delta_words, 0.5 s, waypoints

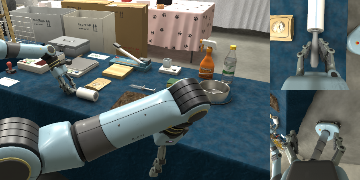R 31 445 488, -30 88 37, 16 43 -89, 104. L -327 623 1127, 51 83 -24, -45 2 -89, 20. Camera 646, 0 48 88, 100 0 0

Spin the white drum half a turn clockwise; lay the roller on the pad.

R left 24 up 1 away 15 tipaway 6 cw 3 tipleft 9 close 9 L right 14 up 46 near 42 tipnear 1 cw 4 tipleft 1 close 20
